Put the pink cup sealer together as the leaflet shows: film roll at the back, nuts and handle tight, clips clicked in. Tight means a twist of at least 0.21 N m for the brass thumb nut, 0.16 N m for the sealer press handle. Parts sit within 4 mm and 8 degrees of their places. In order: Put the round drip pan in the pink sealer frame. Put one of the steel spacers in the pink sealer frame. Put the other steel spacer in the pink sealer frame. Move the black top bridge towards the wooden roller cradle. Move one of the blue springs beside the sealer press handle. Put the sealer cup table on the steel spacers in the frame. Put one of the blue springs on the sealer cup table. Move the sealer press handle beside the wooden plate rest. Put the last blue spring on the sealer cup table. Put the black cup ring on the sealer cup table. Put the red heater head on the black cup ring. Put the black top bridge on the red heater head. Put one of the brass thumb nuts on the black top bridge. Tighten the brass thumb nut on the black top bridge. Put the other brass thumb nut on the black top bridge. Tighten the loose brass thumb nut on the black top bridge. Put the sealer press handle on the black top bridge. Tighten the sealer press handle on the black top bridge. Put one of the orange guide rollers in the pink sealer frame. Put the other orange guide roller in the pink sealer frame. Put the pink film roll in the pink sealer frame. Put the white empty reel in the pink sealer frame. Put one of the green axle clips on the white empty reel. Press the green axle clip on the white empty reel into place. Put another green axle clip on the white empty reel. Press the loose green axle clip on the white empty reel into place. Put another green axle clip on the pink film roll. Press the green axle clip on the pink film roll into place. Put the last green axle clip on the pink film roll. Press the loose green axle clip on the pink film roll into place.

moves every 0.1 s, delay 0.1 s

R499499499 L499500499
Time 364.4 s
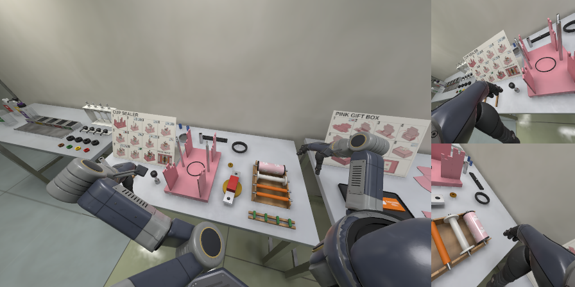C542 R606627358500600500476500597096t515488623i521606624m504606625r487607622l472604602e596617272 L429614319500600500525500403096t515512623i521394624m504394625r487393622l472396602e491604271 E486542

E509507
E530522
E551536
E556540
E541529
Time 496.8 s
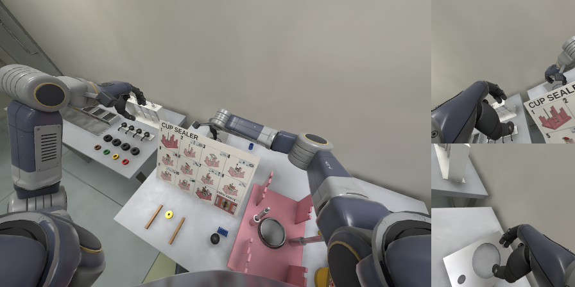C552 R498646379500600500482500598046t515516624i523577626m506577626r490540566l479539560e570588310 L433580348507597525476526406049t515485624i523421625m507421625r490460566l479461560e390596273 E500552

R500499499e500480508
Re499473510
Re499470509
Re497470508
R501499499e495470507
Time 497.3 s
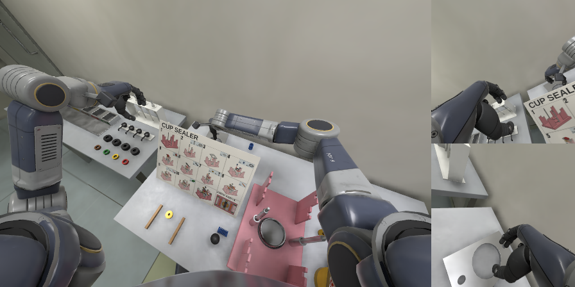C552 R497646379500600500482500598046t515516624i523577626m506577626r490540566l479539560e569574315 L433580348507597525476526406049t515485624i523421625m507421625r490460566l479461560e390596273 E500552

Re492471506
Re490472505
Re486473505
Re489481503
hold
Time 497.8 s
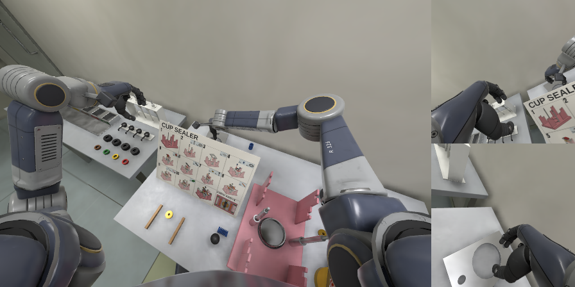C552 R498646379500600500482500598046t515516624i523577626m506577626r490540566l479539560e564560317 L433580348507597525476526406049t515485624i523421625m507421625r490460566l479461560e390596273 E500552

hold
hold
R502508498
R502517498500501500500
R502518499
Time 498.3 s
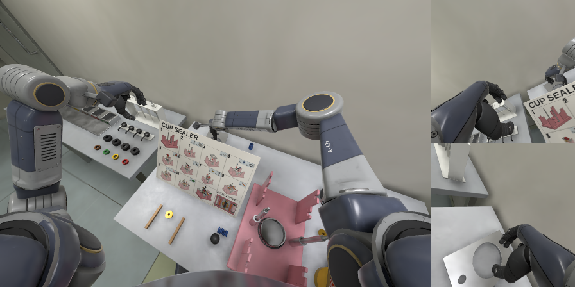C552 R498650379500600500482500598046t515516624i523577626m506577626r490540566l479539560e563562317 L433579348507597525476526406049t515485624i523421625m507421625r490460566l479461560e390596273 E500552

R502513499500500501500
R502506499
hold
hold
hold
R500508499
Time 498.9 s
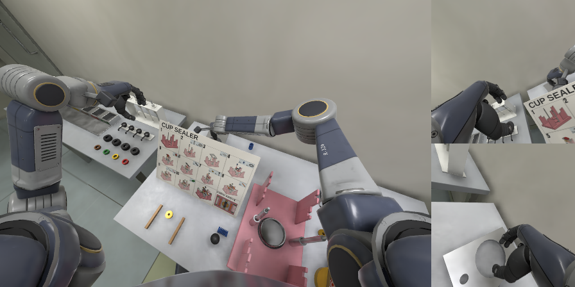C552 R498653379500600500482500598046t515516624i523577626m506577626r490540566l479539560e563564317 L433579348507597525476526406049t515485624i523421625m507421625r490460566l479461560e390596273 E500552

R499518499e491510500
R499521498
R500518498500499499500
R501515499
R501512499
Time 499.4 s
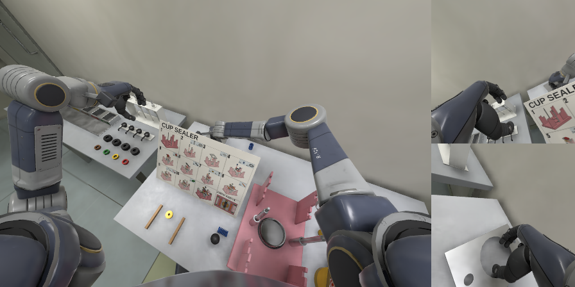C552 R498663379500600499481501598046t515516624i523577626m506577626r490540566l479539560e560571317 L433580348507597525476526406049t515485624i523421625m507421625r490460566l479461560e390596273 E500552

hold
hold
R501503498i501501500m501501500
hold
Rt500496500i501505500m501505500
Rt500488500i501513500m500513500
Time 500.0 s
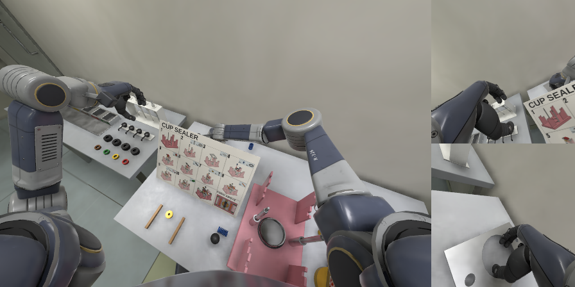C552 R498664379500600500482500598046t515516624i524577625m507577625r490540566l479539560e560572317 L433580348507597525476526406049t515485624i523421625m507421625r490460566l479461560e390596273 E500552

R500502498t500486500i500515500m500515500
Rt500487499i500514499m500513499
Rt500492499i500509498m500509499
Ri500508499
Rt500491500
Rt500490500m499507501
Rt500489500m499507501
Rt500488499i501508499
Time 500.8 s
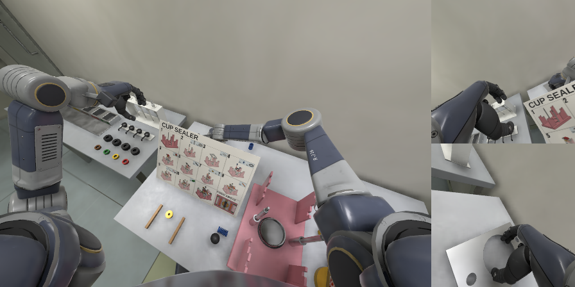C552 R497664379500600500481500598063t515510624i523587625m506588624r490540566l479539560e560572317 L433580348507597525476526406049t515485624i523421625m507421625r490460566l479461560e390596273 E500552

Rm499506501
R502502499500499501500t500485499i502509499m499508501
R502501500500493501500t500484499
R503501500500486500500t500484499i502510499m499509501
R503501500500482500500t498483498
R502501499499480500500t496482498e508501499
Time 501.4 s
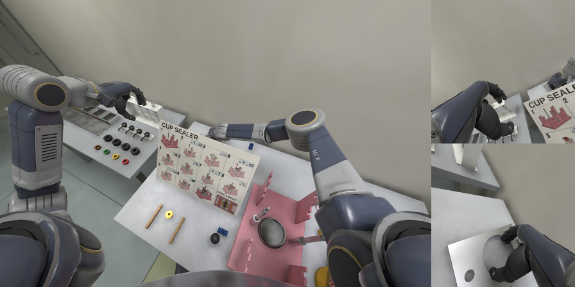C552 R498664379500600500465500594064t519509625i523588625m505588625r490540566l479539560e563572317 L433580348507597525476526406049t515485624i523421625m507421625r490460566l479461560e390596273 E500552

R501501498499480501500t494481497i502510499m501508501
R501501498500480501500t493480497
R501502497500479500500t493479496i502511499m502508500
R501502497500479500500t492479496
R501502496499479500500t494484498i501507500m502504500
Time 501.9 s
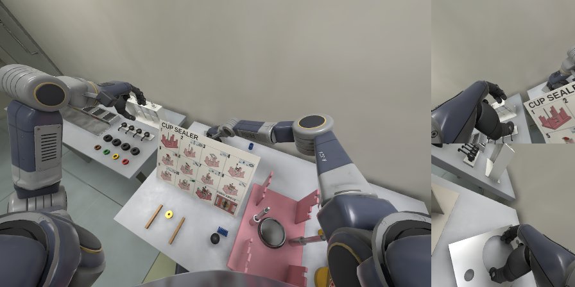C552 R498664380499600500434499575064t518508625i524587625m505588626r490540566l479539560e568577315 L433579348507597525476526406049t515485624i523421625m507421625r490460566l479461560e390596273 E500552

R502503497499479500500t497498500i500501500m501498500r500500499l500500499
R501503497500479500500t498506500i499496500m501495499r500500497l500500497
R501503496500479500500t498509500i499494500m500494499l501500497
R501501497499479500500t499506500i500496500m500498500r500500497
R502501499500480500500t498493500i501505500m500505501r500500502l500500502
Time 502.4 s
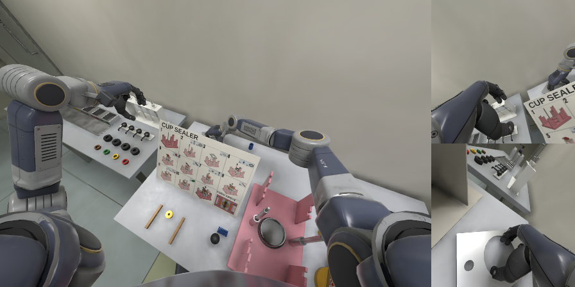C552 R498664379500600499411500546053t517514625i523582626m506582625r490540563l479539557e566587312 L433579348507597525476526406049t515485624i523421625m507421625r490460566l479461560e390596273 E500552

R503501497500480500500t497488499i501507500m500507501r500500502l500500502e482502501
R506501495500480500500t497486499i500507500r500501503
R513501490500482500500t497487498i500503499m500505500r500500502l500500501
R520501484500485500500t498487498i500503499m501505500
R526500481500490500500t499486498m501505500
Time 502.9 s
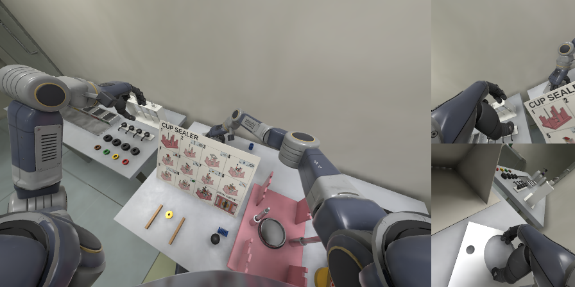C552 R503664376500600500401500515063t513509624i523587625m506588625r490540566l479539559e564588311 L433580348507597525476526406049t515485624i523421625m507421625r490460566l479461560e391596272 E500552

R528500480499495500500t501486499i501503500
R527500480t501486499i501505500
R526501481t502486499i502506500e530500490
R526501481
R527501481t502485499i502507500
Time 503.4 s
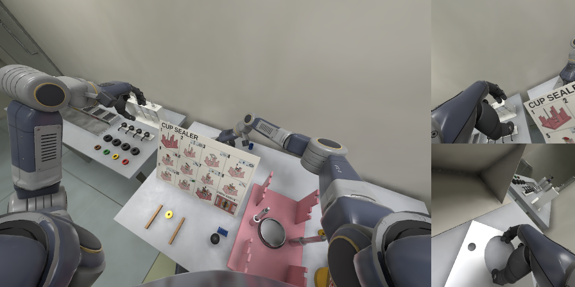C552 R516664367500600500401500511064t514508624i523586625m507589625r490540566l479539560e582589305 L433580348507597525476526406049t515485624i523421625m507421625r490460566l479461560e390596273 E500552

R527501480i501508500m499503501
R527501481t502485499
R527501481t502485498i501509499
R527501480i501510499e522499484
R526501480t502484497e521498484
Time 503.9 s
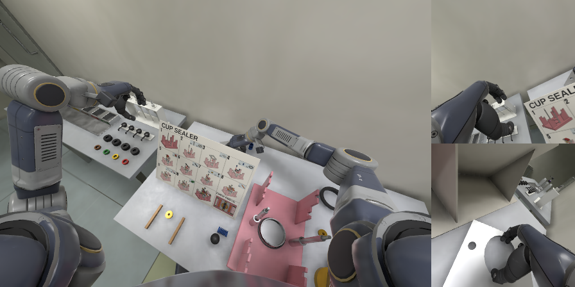C552 R529664357499600500401499511064t515508624i523586626m506589626r490540566l479539560e596590296 L433580348507597525476526406049t515485624i523421625m507421625r490460566l479461560e390596273 E500552

R526501481i502510499e519499484
R526501480i502511498
R527501480t502483497
R526501481t502484498i501512499
R526501481t501482498i501512499m501503500
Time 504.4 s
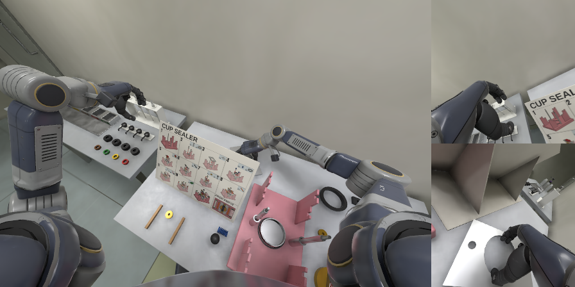C552 R543664348500600500401500511064t516509623i524587625m506589626r490540566l479539560e607590285 L433580348507597525476526406049t515485624i523421625m507421625r490460566l479461560e390596273 E500552

R526501481t501484498i501512499e515498481
R526501481t501481498
R527501481t501483498i501513498
R526501481t500480498
R524501483t501483498
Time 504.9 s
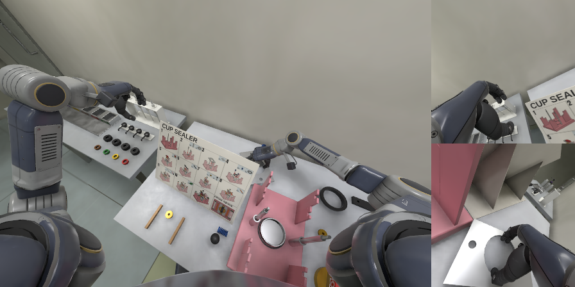C552 R556664339499600500401499511064t515510623i523588626m507590626r490540566l479539560e614590274 L433580348507597525476526406049t515485624i523421625m507421625r490460566l479461560e390596273 E500552

R521502484t501479498m500502500e508498486
R514504490t502483498
Rm500499500
Rt500481498m500498500
Rt500483498i504509499
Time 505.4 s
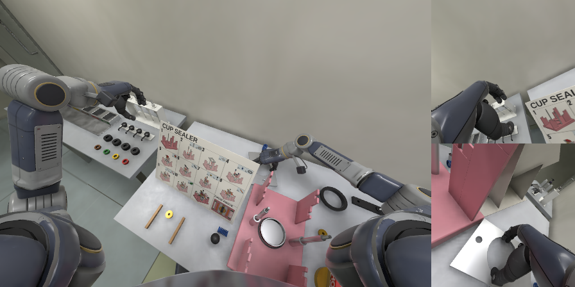C552 R561663336500600500401500512066t517510622i521591625m507590626r490540566l479539560e617589270 L433580348507597525476526406049t515485624i523421625m507421625r490460566l479461560e390596273 E500552

Ri504508499
Ri505508499
Ri505507499
hold
Rt499480499i506506500
R503506495500498500500t499482499
R503506494500495500500t499481499
R505506493499491500500t499485498i506507499
R506506491499488500500t498481498
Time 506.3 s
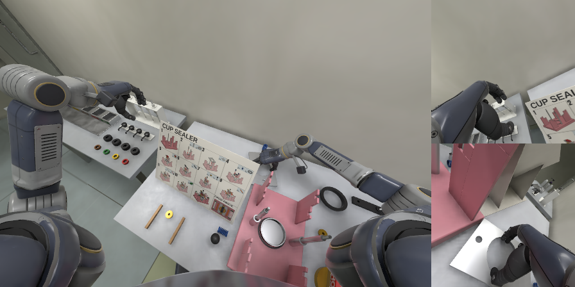C552 R561663336500600500400500509065t518509622i522589626m507590626r490540566l479539560e617589270 L433579348507597525476526406049t515485624i523421625m507421625r490460566l479461560e391596273 E500552

R506506491499488499500t497483498
R505506491499488499500i507509499
R506506490499488499500t496480499i508510499
R505507490499488499500t496481499i508511499
R505507491499487499500t497479499i509513499
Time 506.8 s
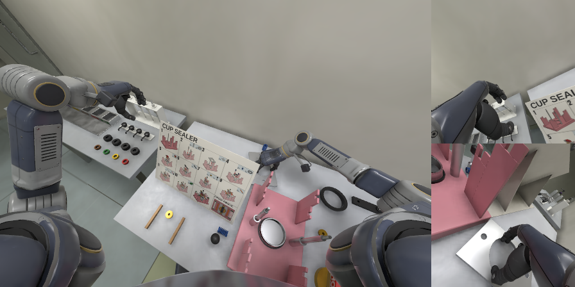C552 R562662334500600500400500492059t517513622i523584625m507590626r490540566l479539560e616588273 L433579348507597525476526406049t515485624i523421625m507421625r490460566l479461560e391596273 E500552

R506507491499488499500t497481499i509516499e496498509
R506508492499489499500t497479498i508518498e497498507
R505508492t498480499i508520498e497500505
R504508493499496499500t498479499i508521498
Rt500487499i508520497
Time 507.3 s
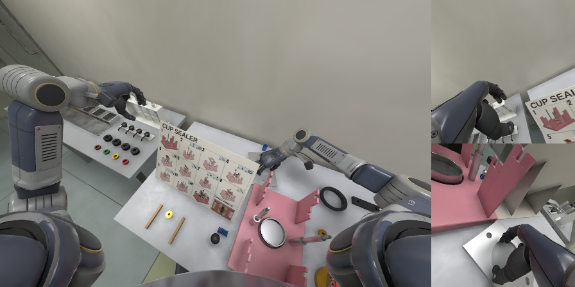C552 R564663333500600500402500479073t514500621i524586625m507590626r490540566l479539560e615587275 L433580348507597525476526406049t515485624i523421625m507421625r490460566l479461560e391596273 E500552

Rt501504502i507518497
Rt501509503
Rt501509503
Rt500506501
Rt500506501
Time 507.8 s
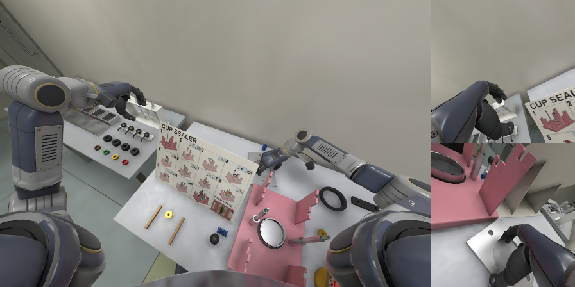C552 R564663333499600500402499479074t515500624i524589625m507589626r490540566l479539560e614588275 L433580348506597525476526406049t515485624i523421625m507421625r490460566l479461560e390596272 E500552

hold
Rt501507501
R496506491499494499500i508515498
R497506491499490499500t501508501
R498506490499487499500t500508501i508514498
R498506489499486499500i510512498
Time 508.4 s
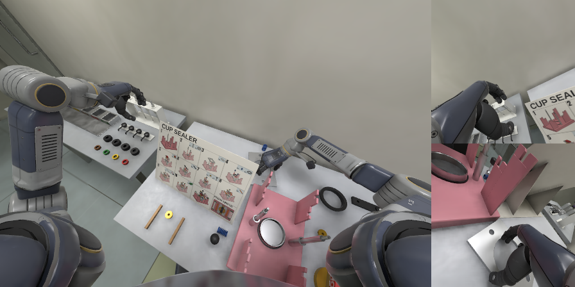C552 R565663333500600500404500473073t517503624i521592625m507589626r490540566l479539560e614587276 L433580348506597525476526406049t515485624i523421625m507421625r490460566l479461560e390596272 E500552

R498506488499486499500t497508500i510511498
R499506487499486499500i513510498
R500507486498485499500t493508500i515509499
R501507485498484499500t492508500i517508499
R502506484497484499500t490508500i519506499
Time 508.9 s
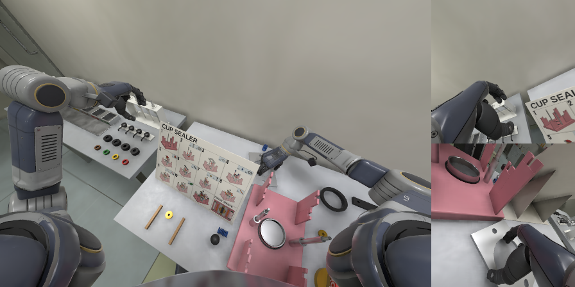C552 R565663333500600502409500459072t521504624i515593625m505590626r490540566l479539560e613587279 L433580347507597525476526406049t515485624i523421625m507421625r490460566l479461560e390596272 E500552

R503507484497484499500t489508500i521505499m502499500e494497512
R502507484497486499500t488507500i523504499m502499500
Rt488506500i525504499
Rt488506499i526504499m503500500
Rt487506499i527504499m503501500
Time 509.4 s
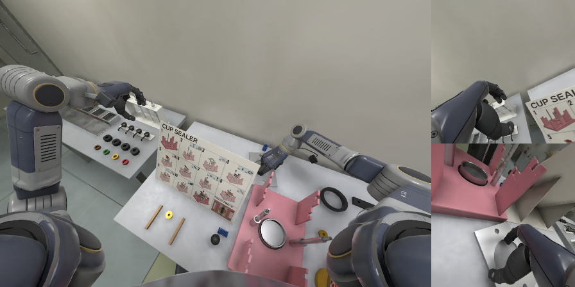C552 R566662333500600502413501451068t519506625i513590624m503588625r490540566l479539560e612585281 L433580347507597525476526406049t515485624i523421625m507421625r490460566l479461560e390596272 E500552

Rt487505499
Rt487505499
Rt487505499i527504500
Rt486505499
hold
Rt489504499i523502501m503499500
R501504491498494499500t497501500i514497501m503495500
R501499499499499499500t499500500i512496501
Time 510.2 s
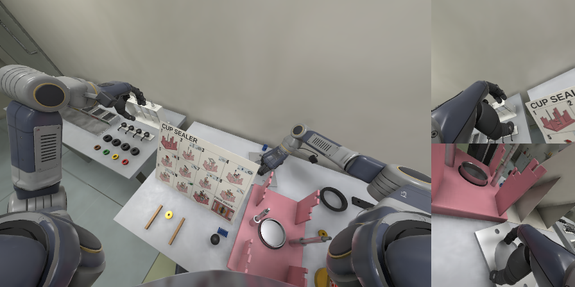C552 R566662333499600501412500452067t515504624i516587625m504586625r490540566l479539560e612585281 L433580347507597525476526406049t515485624i523421625m507421625r490460566l479461560e390596272 E500552

R500495501500503500500i508497501
R498491501501506500500t500510500m501498499r500500499l500500499
R497492502500510500500t501523498i499492499m500491498r500500497l500500497
R497496503499514500500t502533495i499485498m500486497l501500497
R496499503500517500500t500497500i500501500m500502501r500500501l500500501e505501490
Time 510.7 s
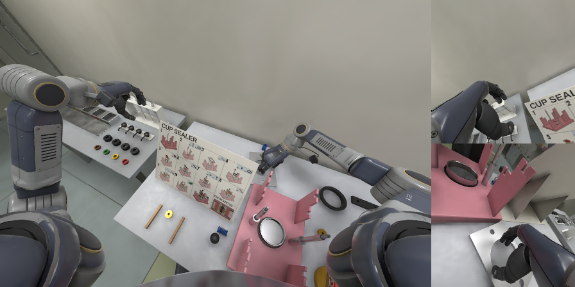C552 R565659335500600501405500468036t516525623i523576625m506575623r491540564l479539557e614586278 L433579348506597525476526406049t515485624i523421625m507421625r490460566l479461560e390596273 E500552

R496500502500518500500m500508502l500500502e506500488
R497500501500519500500t499481502e506502487
R497500501500519500500
R496499502500518500500
R496499502500518500500
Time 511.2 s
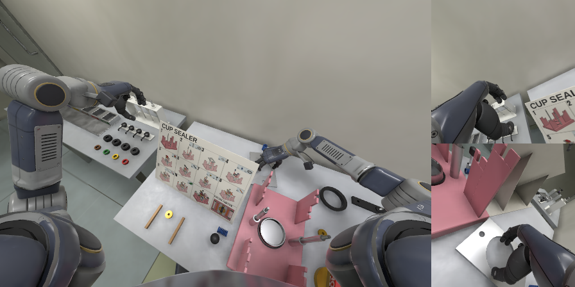C552 R563659336500600500400500503057t515511624i523583626m506583625r491540566l479539559e617587271 L433579348507597525476526406049t515485624i523421625m507421625r490460566l479461560e390596273 E500552

R497500502500518500500e505500488
R497500502500518500500
R497500502500519500500
R497500501500519500500e504497491
R497500501501518500500
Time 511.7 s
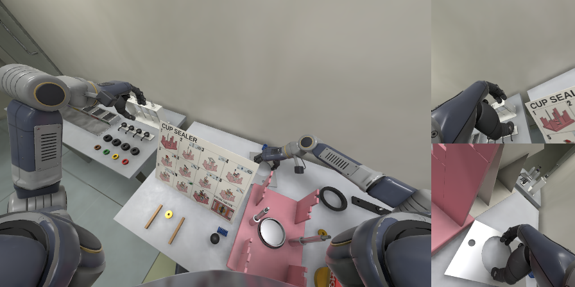C552 R561660338500600499407500538058t515510624i523583626m506583625r491540566l479539559e619586265 L433579348507597525476526406049t515485624i523421625m507421625r490460566l479461560e390596273 E500552

R497499502501516500500
R497499501500513500500
R498500500500510500500
R499500500500506501500e501496501
hold
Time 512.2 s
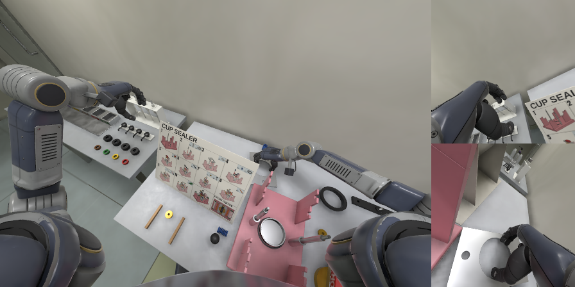C552 R560660339499600500418500557058t515510624i523583626m506583625r491540566l479539559e621584263 L433580348507597525476526406049t515485624i523421625m507421625r490460566l479461560e390596273 E500552

hold
R500505499501500499500
R500510499
R500511499500500499500
R500510498
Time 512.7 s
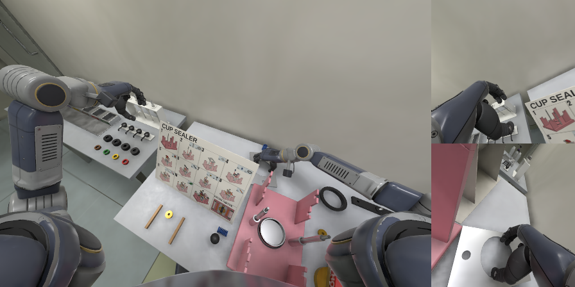C552 R560663339500600500418500558058t515510624i523583626m506583625r491540566l479539559e620586264 L433580348507597525476526406049t515485624i523421625m507421625r490460566l479461560e390596273 E500552

R500506498
R500502499
hold
Rm500502500
R500500500500500500500i501501500
Rm500503501
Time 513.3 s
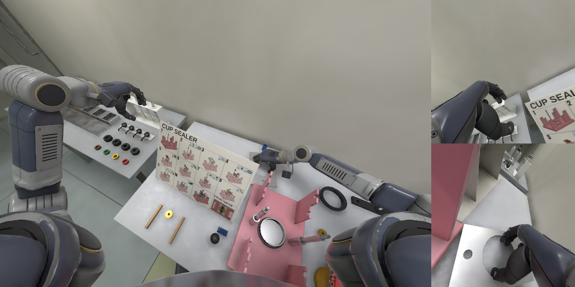C552 R560664339500600501418500558057t515510624i523583625m506582625r491540566l479539559e620587263 L433580348507597525476526406049t515485624i523421625m507421625r490460566l479461560e390596273 E500552

hold
R500500499m500504501
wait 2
Ri499500500m500504500
hold
Rm500505500
Rt500492500i500508500m500513500
Rt500490500m500514500
Rt500489500m500515500
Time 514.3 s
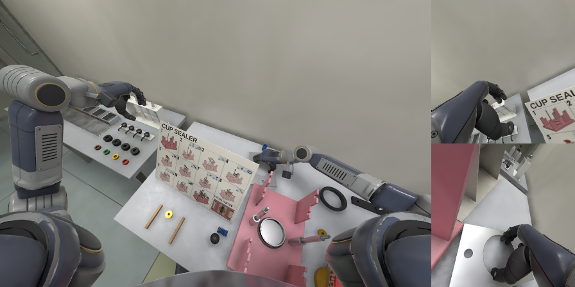C552 R560664339500600501418500558061t515510625i523588626m506585625r491540566l479539559e620587263 L433580348506597525476526406049t515485624i523421625m507421625r490460566l479461560e390596273 E500552

Rt500487500m500515500
Rt500485499i501504500m500516500
Rt501483498m500517499
Rt501482497i501505499m500518499
Rt501480497i501505499m500518499
Rt500478497i501506499m499519499
Rt500477497m499520499
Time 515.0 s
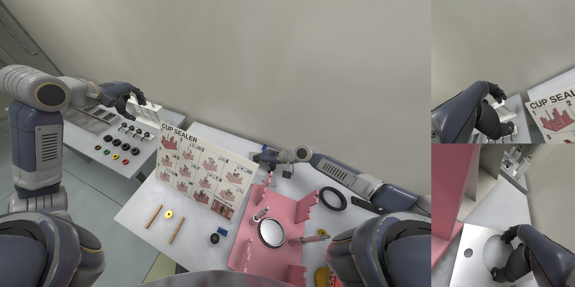C552 R560664339500600501418499558062t515510625i523588626m507587625r491540566l479539559e620587263 L433580348507597525476526406049t515485624i523421625m507421625r490460566l479461560e390596273 E500552

Rt501475496i501507499m499521499
Rt501474496i501508499m499522499
Rt501472495
R499503499i501509499m498523499
Rt501471494m498524498
R500504499t502473495i501510499m498525499
R500504499499500499500t502475495i502511499m498526498
Rt503477496m498527498
Rt504479496i502512498m498528498
Rt504479496
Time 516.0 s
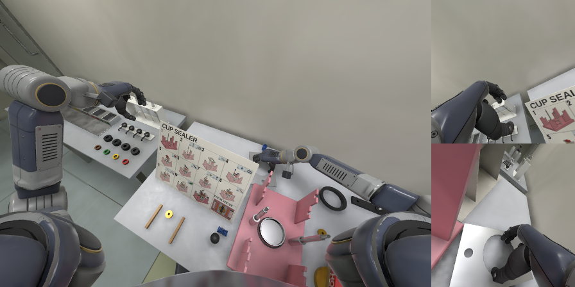C552 R560664339500600501418499558063t515511624i523590626m507588625r491540566l479539559e620587263 L433580348507597525476526407049t515485624i523421625m507421625r490460566l479461560e390596273 E500552

Rm497527497
hold
R503504502498499499500
R509504506498498499500i502507499
R515504507499496498500i502506499
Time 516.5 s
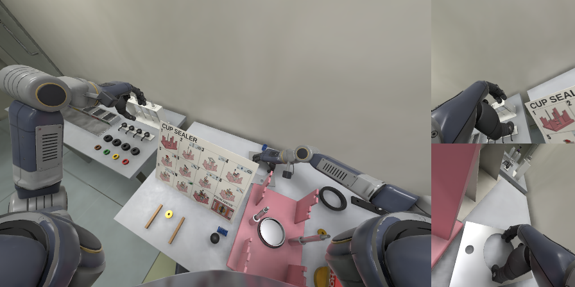C552 R561664340499600501418499557064t518515623i524595625m507592625r491540566l479539559e620588263 L433580348507597525476526407049t515485624i523421625m507421625r490460566l479461560e390596274 E500552

R519504503499492498500i501503500m496523497
R518504498499489498500i501502500m495522497
R517504495499487498500i500499500
R516504494499486499500t498488502i499496501m500504500
R515504493499486499500t497497502i499492501m501496500r500500498l500500498e499499506
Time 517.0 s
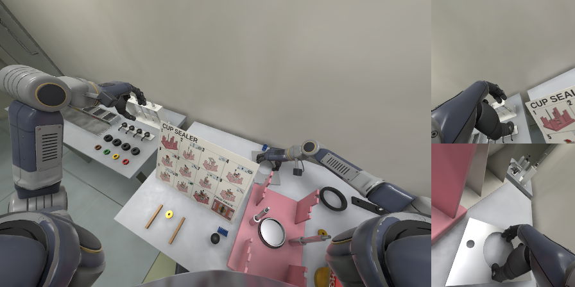C552 R568664340500600501409499541064t518516622i525596625m504594625r491540566l479539559e619590263 L433580348507597525476526406049t515485624i523421625m507421625r490460566l479461560e390596273 E500552

R513504493499486499500t498504501i499489501m502492499r500500497l501500497
R513503494499485499500t499504500
R512503494500485499500t498494501r500500497l501501497
R512502494500486499500t498482501i500503500m500503501r500500497
R512503494500485499500t498480501
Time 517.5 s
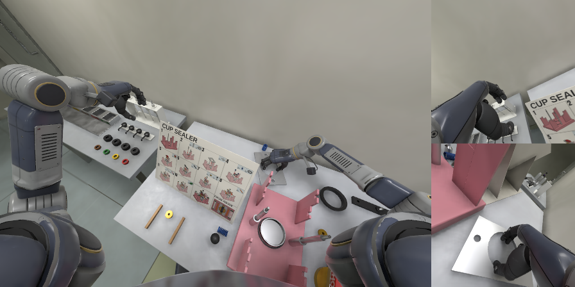C552 R574664337500600501401500515050t516522624i523588626m506587625r491540562l479540555e618589266 L433580348507597525476526406049t515485624i523421625m507421625r490460566l479461560e390596273 E500552

R512503494500485499500r499501500l500500501
R511503494500486500500r499501502l500499502e497497511
R511503494499486500500e497495512
R510503494499486499500r500500502l500499502
R510503494500486499500
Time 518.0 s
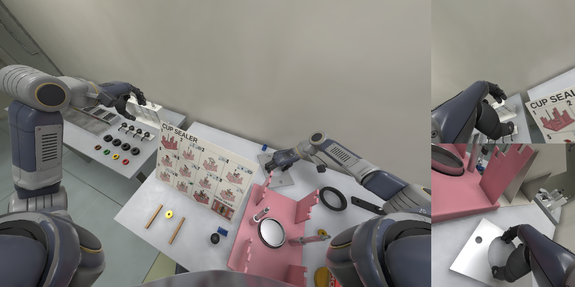C552 R578664335500600501401500489061t515513625i523589626m506588625r490541563l479539556e617587271 L433580348507597525476526406049t515485624i523421625m507421625r490460566l479461560e390596273 E500552

R508503495500490500500
R505503496500495500500
hold
hold
Rt500494499i501497499m500499500r500500501l500500501
